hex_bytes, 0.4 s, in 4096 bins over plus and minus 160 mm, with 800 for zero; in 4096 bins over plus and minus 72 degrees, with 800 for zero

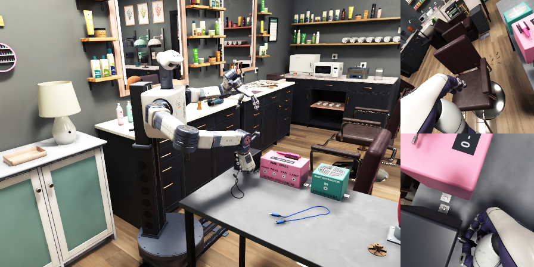R 210 656 1342, -23 71 67, 54 66 -52, 1, tips 16 34 107, 18 55 109, 6 45 62, -10 43 56, -22 42 51. L 273 410 1671, 0 100 0, -96 0 26, 96, tips 15 12 123, 21 -106 124, 4 -106 125, -13 -107 122, -28 -104 102. Camera 693, -1 32 95, 100 3 0

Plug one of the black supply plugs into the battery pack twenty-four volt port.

8777F1831800800800FFF80B8367E380F7CF7DA80080080E800800800800800800802800800800800800000800800800800800800800800800800800800800800800
